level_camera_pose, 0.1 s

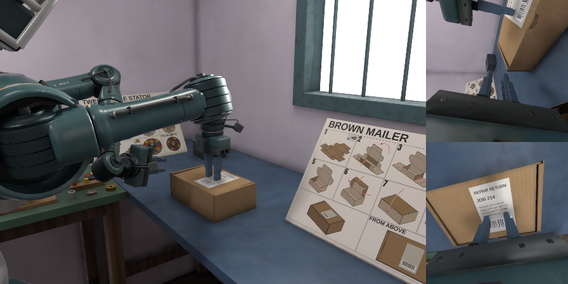R -6 353 978, 0 100 -1, 60 0 -80, 30. L -161 329 1007, 52 25 82, -21 96 -16, 20. Base. Camera 451, 0 25 97, 100 2 0
R499588495500600499560500420030 L460582502552525582479596484020 B500500500

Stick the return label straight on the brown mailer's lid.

R494590491500600499560500420030
